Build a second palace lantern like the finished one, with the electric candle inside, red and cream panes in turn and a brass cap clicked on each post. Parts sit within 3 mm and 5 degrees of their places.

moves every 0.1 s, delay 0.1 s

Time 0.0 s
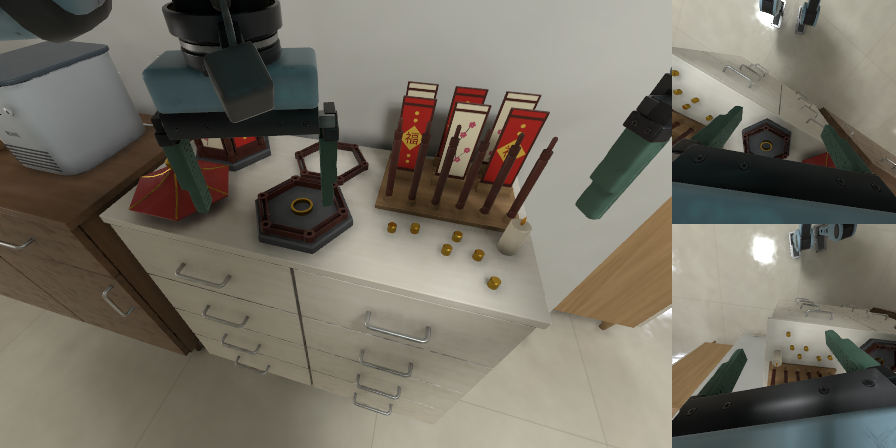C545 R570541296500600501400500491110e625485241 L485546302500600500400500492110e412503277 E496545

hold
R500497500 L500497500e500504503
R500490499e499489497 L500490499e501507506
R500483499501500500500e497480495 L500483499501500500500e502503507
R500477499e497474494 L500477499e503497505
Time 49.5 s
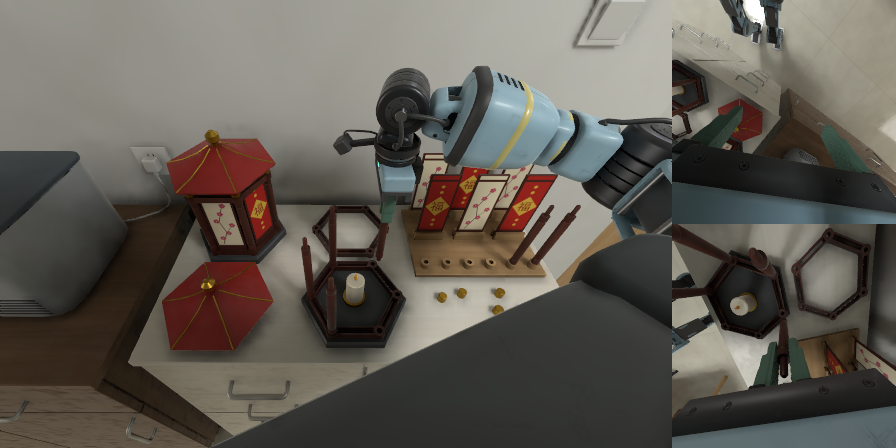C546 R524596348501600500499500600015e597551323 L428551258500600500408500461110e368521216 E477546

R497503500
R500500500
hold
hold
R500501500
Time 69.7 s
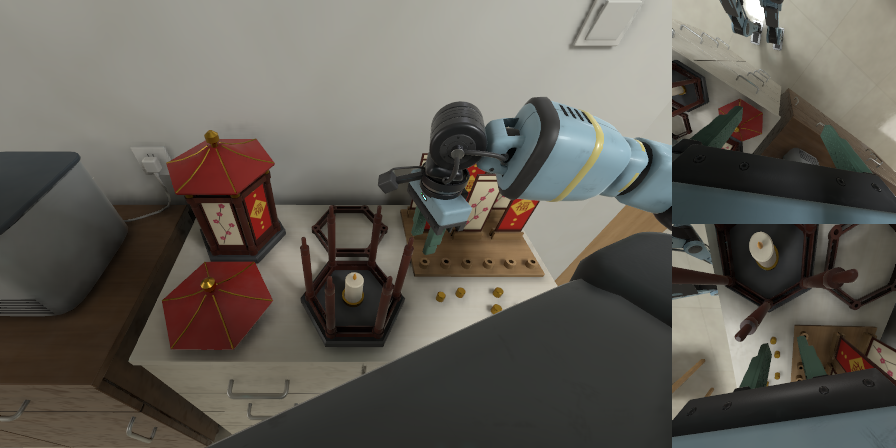C546 R542602340500600500471500596038e613553313 L428552258500600500408500461110e367521216 E477546

R485506541500483500500
R482511539501483500500
R481515536501482500500
R482519531501482500500
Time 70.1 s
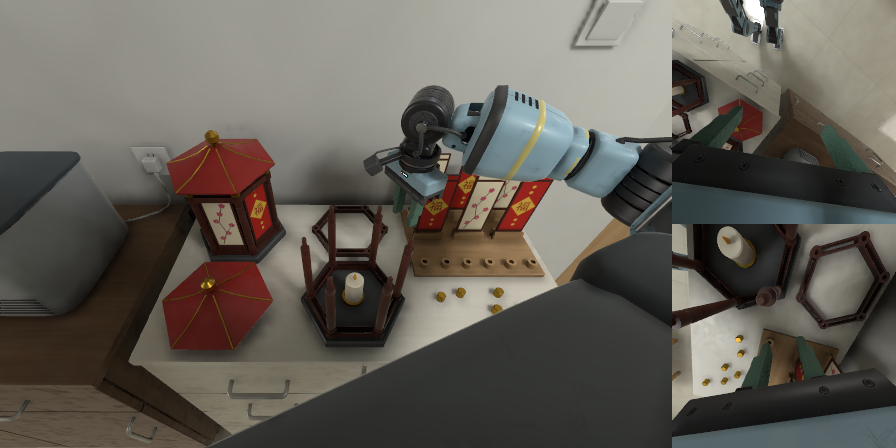C546 R535605358500600499447500585035e602555320 L428552258500600500408500461110e367521216 E477546

R485524524501483500500e476505510
R489530518500483499500
R492536513500482500500
R495544507500482500500
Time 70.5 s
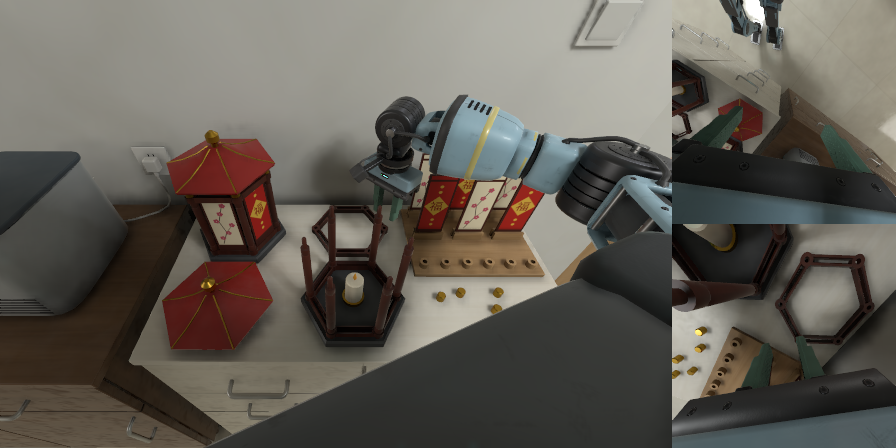C546 R529615370501600499427501568035e591558325 L428552258500600500408500461110e367521216 E477546

R497543503501485500500
R499533501501491500500
R500521500500495500500
R500510500
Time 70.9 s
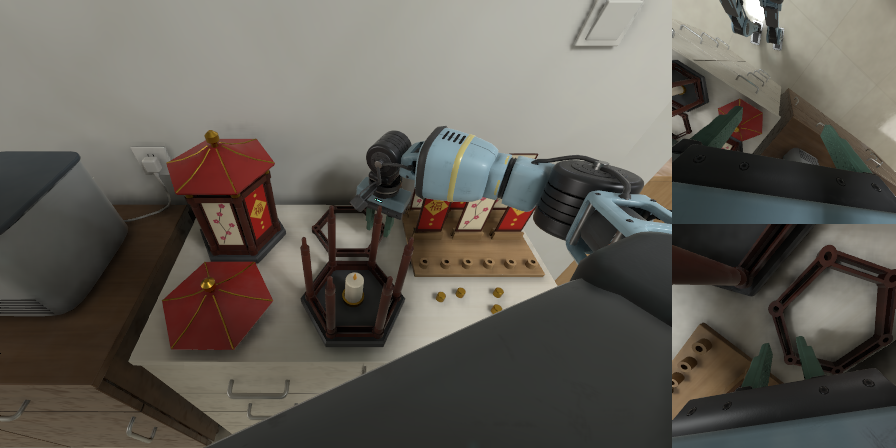C546 R527633371501600499414501550035e586565325 L428552258500600500408500461110e367521216 E477546

R500503500
hold
hold
hold
R500508500501500501500
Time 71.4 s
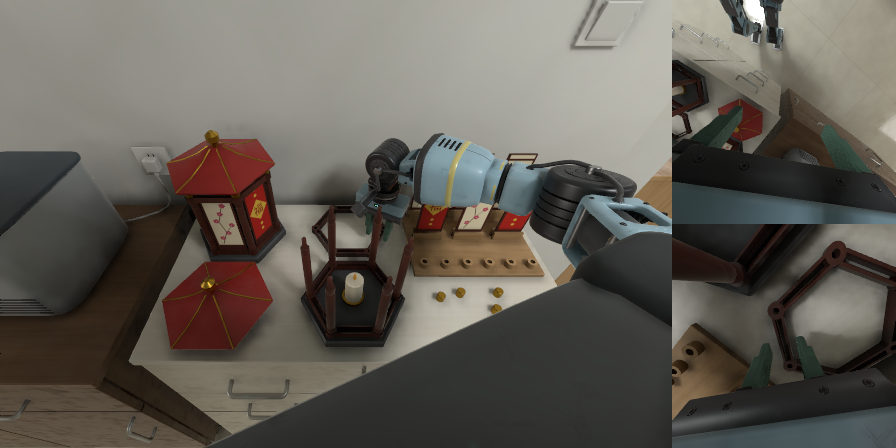C546 R527635372501600499413501549035e586566325 L428552258500600500408500461110e367521216 E477546

R500515499
R500514499
R499509500
hold
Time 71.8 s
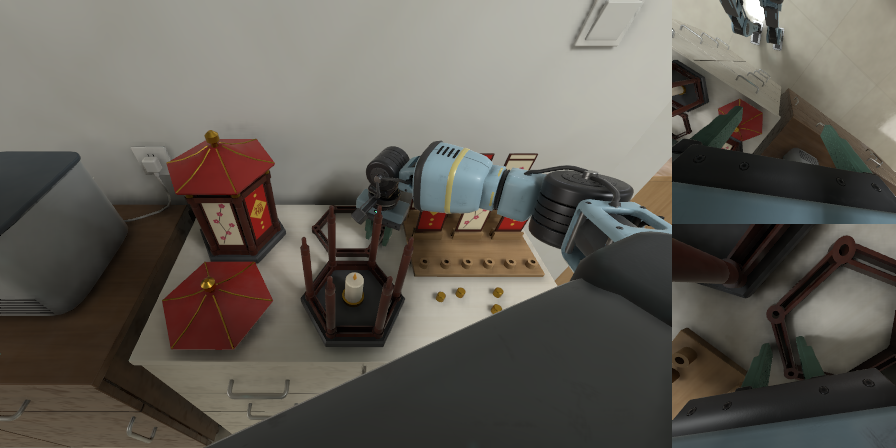C546 R527640371500600500413500549035e585568324 L428552258500600500408500461110e367521216 E477546

hold
R500500500501501500473
hold
R500500500500500500500
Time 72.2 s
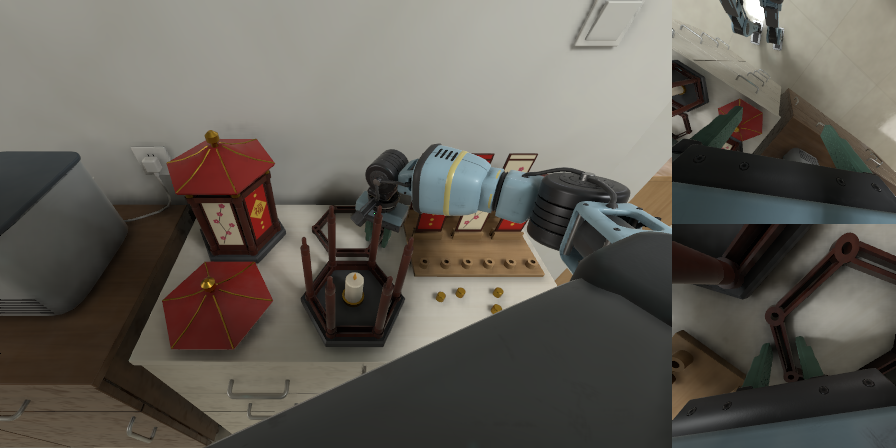C546 R527641371500600500413500549026e585569324 L428552258500600500408500461110e367521216 E477546

hold
R500497501
R500486502
R500471503
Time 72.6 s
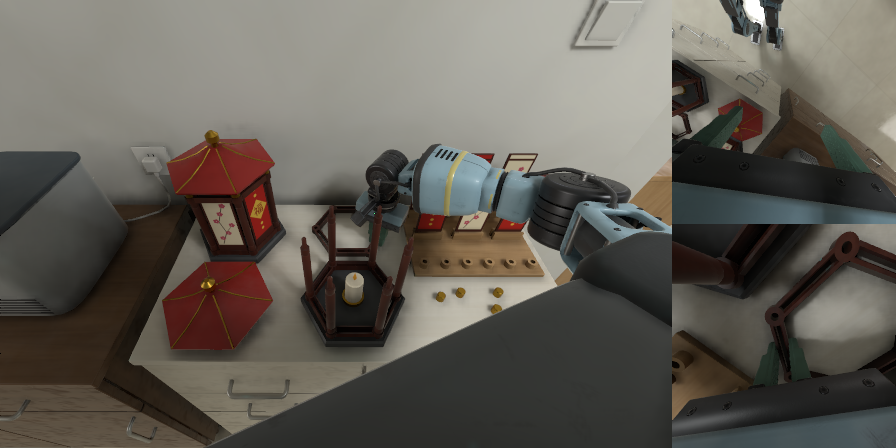C546 R527641371500600500413500549015e585569324 L428552258500600500408500461110e367521216 E477546

R500458504
R500450504
R500446504
R500446504
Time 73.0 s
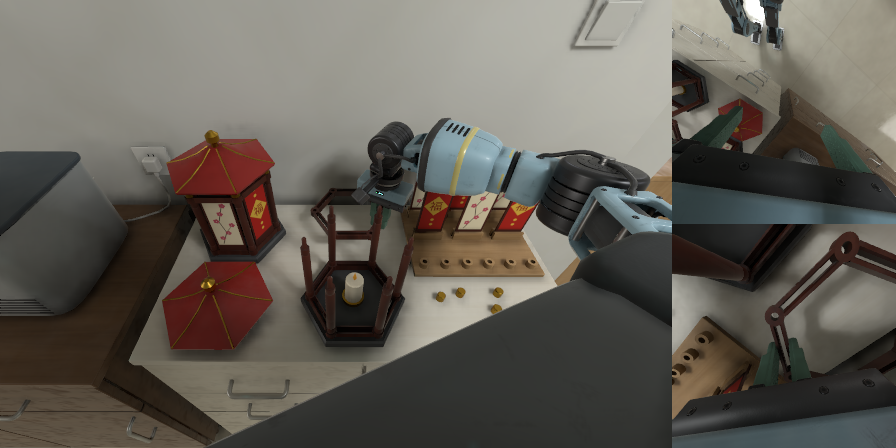C546 R527624373500600501413500549015e587562325 L428552258500600500408500461110e367521216 E477546

R500447502
R500447498
R500448491
R500453482
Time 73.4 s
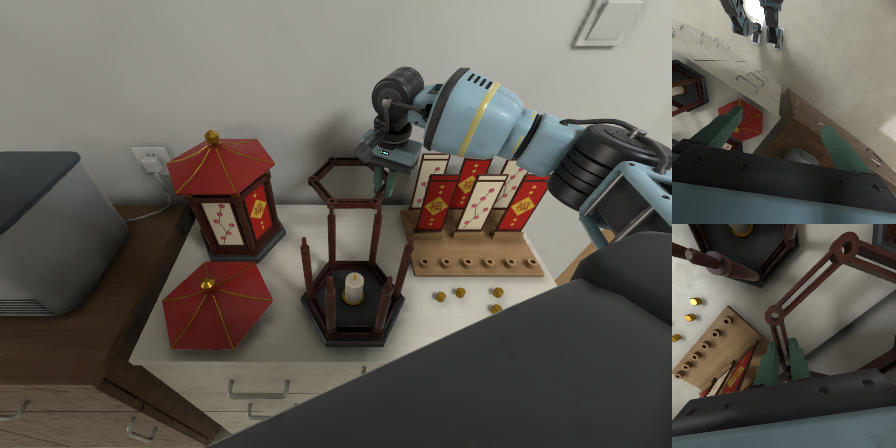C546 R527600374500600500413500549015e588552327 L428552258500600500408500461110e367521216 E477546

R499463469
R500474458
R500485451
R500492447
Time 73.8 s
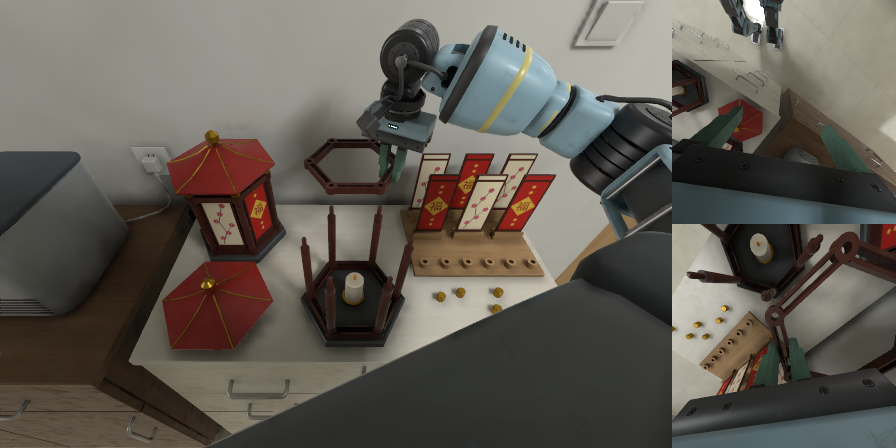C546 R527583361500600501413500549015e593546325 L428552258500600500408500461110e367521216 E477546

R500498446e517498492
R499503446e514498493
R499506446
R499508448
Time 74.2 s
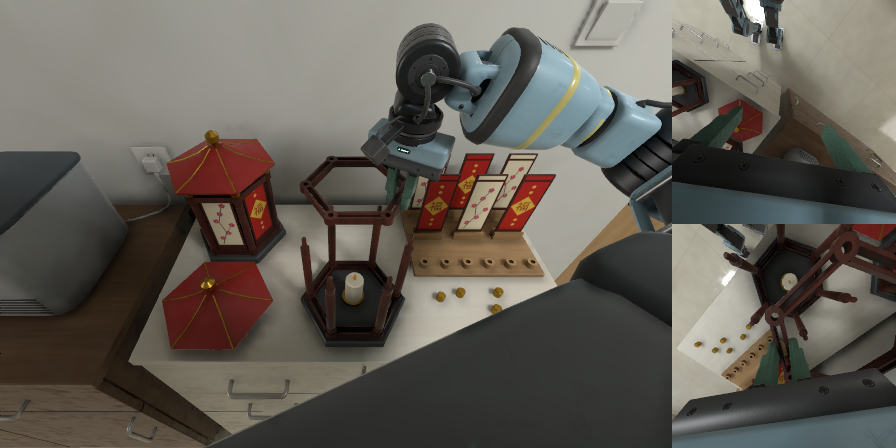C546 R527581338500600502413499549015e600546322 L428552258500600500408500461110e367521216 E477546

R499512459
R499514474
R500510487
R500504495
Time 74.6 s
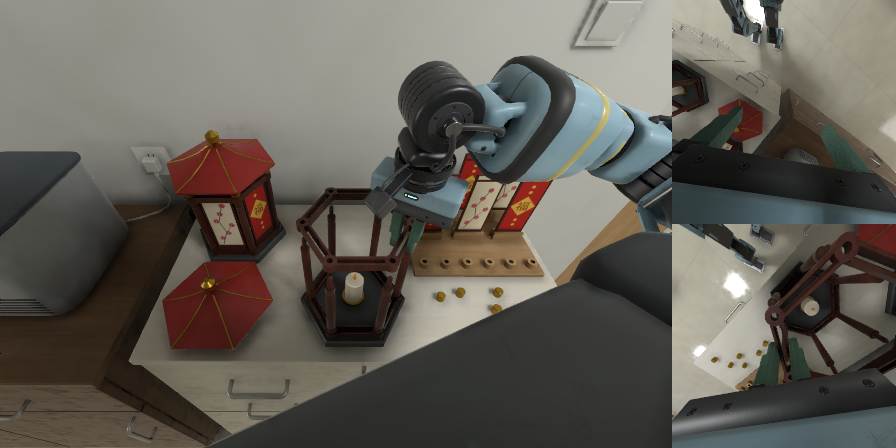C546 R527586321500600501413499549015e603548321 L428552258500600500408500461110e367521216 E477546

hold
hold
hold
R499501500
R499503499
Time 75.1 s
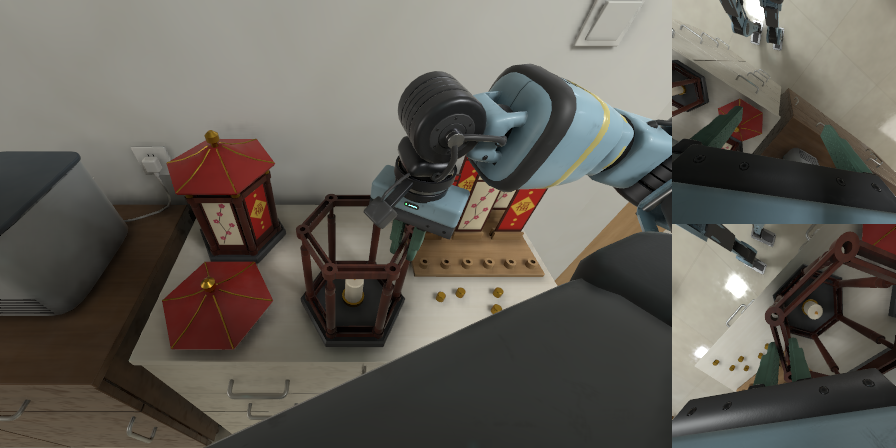C546 R527587319500600501413500549015e603548321 L428552258500600500408500461110e367521216 E477546

R500505499
R500506499
R500505500
R500505500
